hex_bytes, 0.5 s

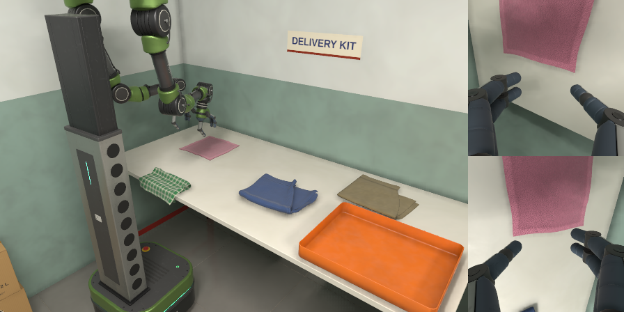R -161 737 1901, 21 93 29, 55 -36 75, 69, tips 0 -44 145, 12 43 147, -12 43 147. L -322 737 2019, 21 93 29, -55 36 -75, 70, tips 0 44 145, 12 -43 147, -12 -43 146. Base. Camera 1704, -1 43 90, 100 2 0

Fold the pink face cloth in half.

7FD7F87F780080080071E8008008008008008008008008008038087F78008008007188008008008008008008008008008D88447D0
